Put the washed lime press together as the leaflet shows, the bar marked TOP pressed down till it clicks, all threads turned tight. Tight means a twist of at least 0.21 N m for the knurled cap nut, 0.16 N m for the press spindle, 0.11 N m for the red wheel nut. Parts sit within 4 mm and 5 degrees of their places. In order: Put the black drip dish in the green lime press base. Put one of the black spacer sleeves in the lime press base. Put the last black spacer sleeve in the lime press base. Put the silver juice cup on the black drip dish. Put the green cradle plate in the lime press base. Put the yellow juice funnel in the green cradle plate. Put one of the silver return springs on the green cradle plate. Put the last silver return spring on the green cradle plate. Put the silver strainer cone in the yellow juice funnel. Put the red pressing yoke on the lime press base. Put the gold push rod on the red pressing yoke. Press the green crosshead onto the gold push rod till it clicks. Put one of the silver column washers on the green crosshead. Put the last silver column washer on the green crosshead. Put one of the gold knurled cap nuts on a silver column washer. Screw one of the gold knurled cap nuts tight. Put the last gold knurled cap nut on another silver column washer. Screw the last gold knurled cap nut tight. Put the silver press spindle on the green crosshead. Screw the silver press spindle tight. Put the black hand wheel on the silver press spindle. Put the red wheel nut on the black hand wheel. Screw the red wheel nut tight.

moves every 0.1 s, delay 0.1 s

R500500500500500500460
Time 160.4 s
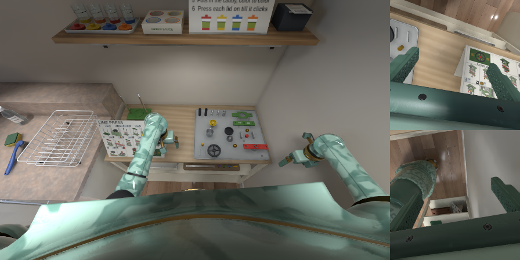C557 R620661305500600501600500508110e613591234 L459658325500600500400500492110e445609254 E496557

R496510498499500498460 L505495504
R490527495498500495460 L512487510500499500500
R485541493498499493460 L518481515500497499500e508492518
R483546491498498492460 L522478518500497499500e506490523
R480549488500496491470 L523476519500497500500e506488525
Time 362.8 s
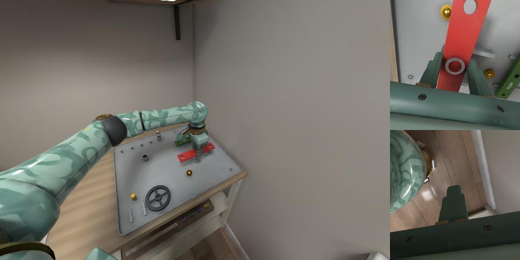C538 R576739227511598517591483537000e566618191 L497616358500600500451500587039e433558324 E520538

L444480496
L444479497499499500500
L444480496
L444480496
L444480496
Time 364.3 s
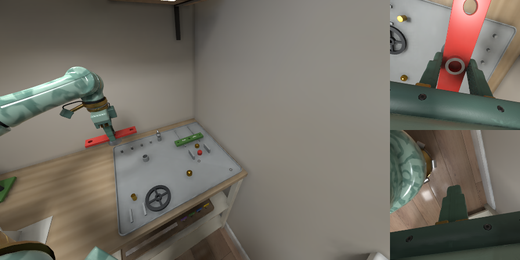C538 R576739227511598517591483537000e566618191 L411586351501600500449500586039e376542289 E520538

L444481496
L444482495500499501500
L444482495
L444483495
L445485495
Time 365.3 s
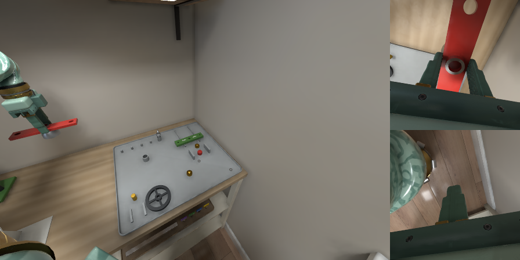C538 R576739227511598517591483537000e567618191 L360574346500600500448500585039e370539277 E520538

hold
hold
hold
L501499500
hold
L501499500
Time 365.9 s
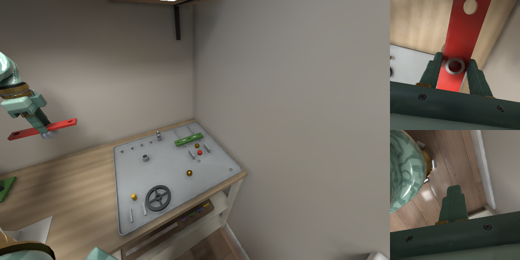C538 R576739227511598517591483537000e566618191 L360574346500600500448500585039e370539277 E520538

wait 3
B499501500
B496504500
B492508500
B488511500
B484514500
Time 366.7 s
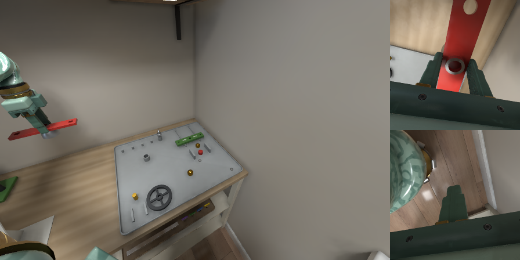C538 R576739227511598517591483537000e566618191 L360574346500600500448500585039e369539277 E520538

B481516500
B479519500
B476522500
B474525500
B471527500
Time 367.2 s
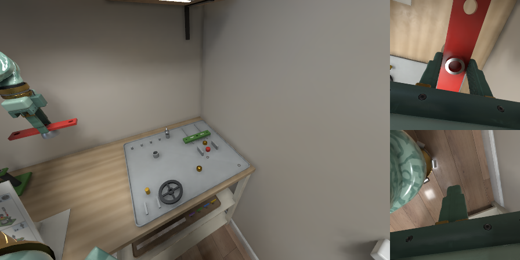C538 R576739227511598517591483537000e566618191 L360574346500600500448500585039e369539277 E520538

B469528500
B468529500
B467531500
B465532500
B465532500
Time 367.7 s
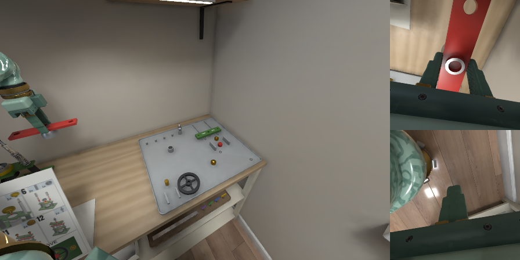C538 R576739227511598517591483537000e566618191 L360574346500600500448500585039e370539277 E520538

B465532500
B465532500
B465532500
B466531500
B468530500
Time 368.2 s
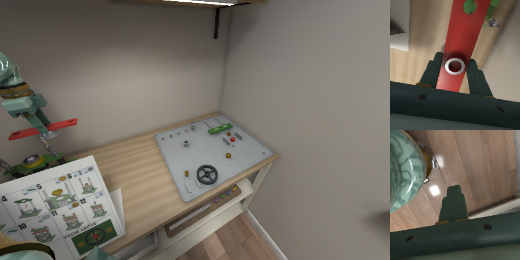C538 R576739227511598517591483537000e566618191 L360574346500600500448500585039e370539277 E520538

B470528500
B471526500
B473524500
B476522500
B479520500
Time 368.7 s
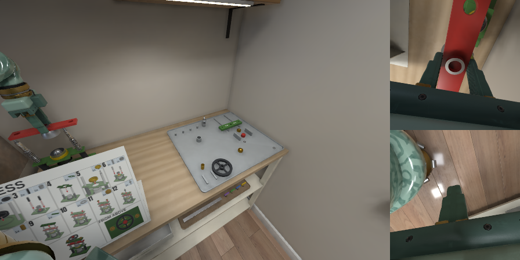C538 R576739227511598517591483537000e566618191 L360574346500600500448500585039e370539277 E520538

B482517499
B485514499
B489510500
B492507501
B495504500
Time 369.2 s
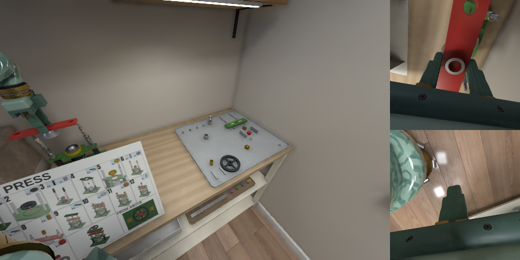C538 R576739227511598517591483537000e567618192 L360574346500600500448500585039e370539278 E520538

hold
hold
hold
L499501506
L496503512500501500500
